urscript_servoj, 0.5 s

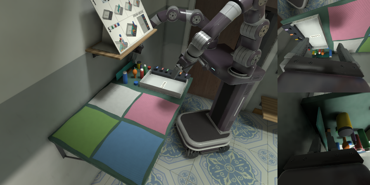R joints 19 53 17 59 42 42 -103, 641 -284 61, 40 34 -85, -78 61 -12, 24. L joints 12 13 7 111 30 48 -96, 441 188 215, 16 -34 -93, 90 45 0, 94. Torso joints 658. Base. Camera 794 890 704, -13 -76 -64, -98 18 -1
servoj([0.3331, 0.9265, 0.2976, 1.0311, 0.7382, 0.7300, -1.7987]) # right
rq_move(189) # right
servoj([0.2152, 0.2285, 0.1145, 1.9381, 0.5155, 0.8336, -1.6695]) # left
rq_move(0) # left
set_torso([0.658])
set_base([0.000, 0.000, 0.0000])

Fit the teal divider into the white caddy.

servoj([0.3281, 0.9452, 0.3021, 1.0191, 0.7469, 0.7182, -1.8059]) # right
set_base([0.000, 0.000, 0.0003])
